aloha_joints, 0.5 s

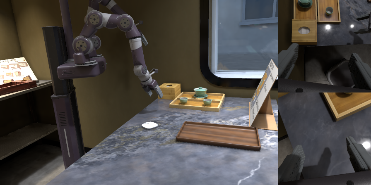R joints 5 34 54 86 124 31 9, 462 -127 110, 41 40 -82, 70 -72 0, 78. L joints 17 4 2 130 53 38 80, 419 184 418, 42 -39 -82, -67 -74 0, 94. Torso joints 785. Base. Camera 298 -1501 503, 4 96 -26, 100 -6 -8
[0.297, 0.068, 0.032, 2.262, 0.924, 0.664, 1.389, 1.00, 0.087, 0.594, 0.944, 1.501, 2.158, 0.542, 0.150, 0.83, 0.785, 0.000, 0.000, 0.000]

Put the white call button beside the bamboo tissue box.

[0.296, 0.064, 0.034, 2.260, 0.918, 0.665, 1.396, 1.00, 0.488, 0.609, 0.930, 1.566, 1.957, 0.583, 0.051, 0.92, 0.784, 0.000, 0.000, 0.000]
